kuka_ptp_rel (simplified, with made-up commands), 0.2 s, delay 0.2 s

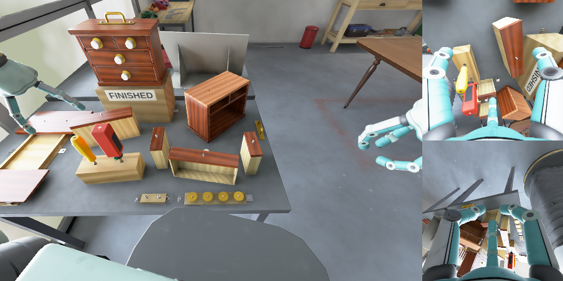R joints 110 65 -80 127 140 -113 -42, 407 -269 1048, 28 15 -95, -78 61 -14, 30, tips 0 -23 147, 20 12 147, -20 11 147. L joints 123 87 -100 91 139 -124 -88, 397 568 1013, 22 -9 -97, 72 68 10, 142, tips 0 82 146, 71 -41 146, -71 -41 147. Torso joints 288. Base. Head 13 47. Camera 102 20 1322, 66 16 -73, 23 -97 0

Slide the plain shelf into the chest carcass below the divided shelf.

R: GRIP(29.8)
L: PTP_REL {A1 -1.86, A2 2.79, A3 0.26, A4 -5.19, A5 -2.75, A6 -0.12, A7 -0.64}
